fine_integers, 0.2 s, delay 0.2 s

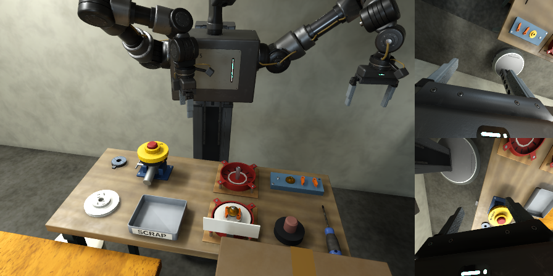R 337 -91 1091, 0 0 -100, 94 35 0, 94. L 363 519 1147, 0 0 -100, 0 -100 0, 110. Base. Camera 1214 10 1552, -83 -2 -56, -4 100 2
33657,-9139,109141,-17871,-25824,-60,9362,36297,51857,114743,31400,-1,11,11000,0,0,0

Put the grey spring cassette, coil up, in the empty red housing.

35497,-19743,104247,-27343,-15578,13,8563,36357,51852,114706,31414,0,-2,11000,-5,0,0
